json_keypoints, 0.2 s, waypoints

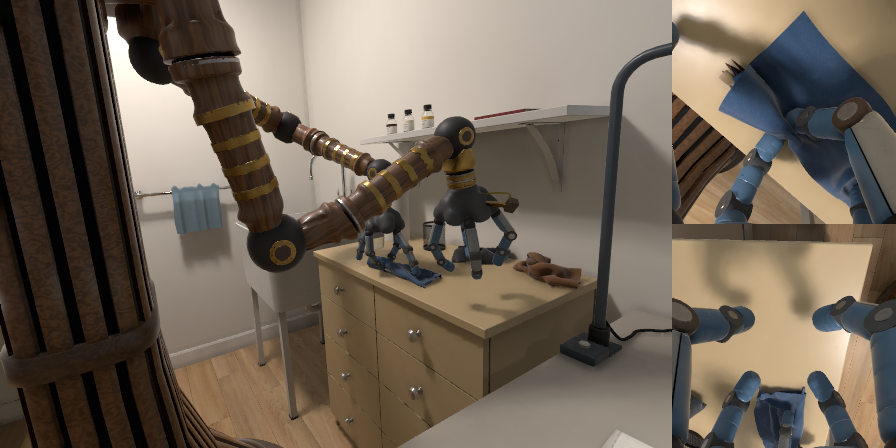R 625 -288 250, 20 0 -98, -69 71 -14, 80, tips 0 -50 179, 49 0 179, 0 49 178, -49 0 178. L 619 33 170, 0 0 -100, 99 12 0, 9, tips 0 16 176, 121 0 175, 0 -13 175, -126 0 171. Base. Camera 0 -781 494, 48 86 -18, 86 -50 -7
{"right": {"points": [601.0, -287.2, 367.1, 659.6, -322.8, 256.8, 590.6, -252.3, 242.4], "thumb": [0.0, -50.0, 178.7], "index": [49.3, -0.5, 178.7], "middle": [0.1, 49.3, 178.5], "ring": [-49.4, -0.1, 178.4]}, "left": {"points": [619.4, 33.0, 289.7, 633.5, 34.9, 169.7, 604.8, 31.6, 169.7], "thumb": [0.0, 15.5, 175.8], "index": [120.7, 0.1, 174.5], "middle": [0.4, -12.9, 175.0], "ring": [-125.8, -0.3, 171.1]}, "base": [0.0, 0.0, 0.000]}

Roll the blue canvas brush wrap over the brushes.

{"right": {"points": [601.0, -287.2, 367.1, 659.7, -322.8, 256.8, 590.6, -252.2, 242.4], "thumb": [0.0, -50.1, 178.7], "index": [48.9, -0.5, 178.4], "middle": [0.1, 49.0, 178.1], "ring": [-49.5, -0.1, 178.4]}, "left": {"points": [619.5, 33.0, 289.5, 632.8, 34.9, 169.5, 605.7, 31.7, 169.5], "thumb": [0.0, 15.6, 175.9], "index": [123.0, 0.1, 173.4], "middle": [0.3, -12.3, 174.4], "ring": [-128.8, -0.3, 169.1]}, "base": [0.2, -0.1, 0.000]}
